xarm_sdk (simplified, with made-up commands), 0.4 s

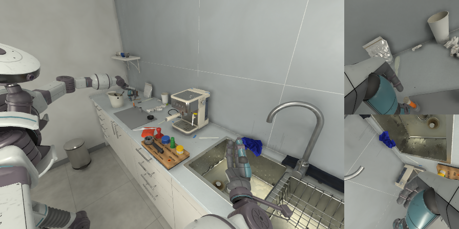R 682 -590 325, 52 48 70, 47 53 -71, 36, tips 21 30 153, 34 86 155, 9 86 155. L 863 698 112, 0 0 -100, -94 -35 0, 19, tips 21 -30 153, 23 -86 155, 9 -54 93. Base. Camera 217 -811 696, 55 71 -45, 77 -63 -5
right.set_servo_cartesian([681.8, -590.1, 324.8, -45.2, 2.7, -44.3])
right.set_gripper_position(257)
right.move_thumb(21.4, 29.7, 153.3)
right.move_index(33.7, 85.7, 154.7)
right.move_middle(8.9, 86.4, 154.8)
left.set_servo_cartesian([863.0, 698.3, 112.4, 180.0, 0.2, -69.3])
left.set_gripper_position(135)
left.move_thumb(21.4, -30.5, 153.5)
left.move_index(22.7, -85.7, 155.0)
left.move_middle(8.9, -54.0, 93.1)
base.move(0.0, 0.0, 0.0)

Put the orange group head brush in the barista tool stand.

right.set_servo_cartesian([682.0, -589.8, 324.8, -45.2, 2.7, -44.3])
right.move_thumb(21.3, 29.6, 153.3)
right.move_middle(9.0, 86.3, 154.7)
left.set_servo_cartesian([862.1, 698.5, 85.4, 180.1, 0.2, -68.8])
left.set_gripper_position(60)
left.move_thumb(21.4, -37.5, 153.5)
left.move_index(22.7, -79.7, 155.0)
left.move_middle(8.9, -53.9, 93.2)
base.move(0.0, 0.1, 0.0)
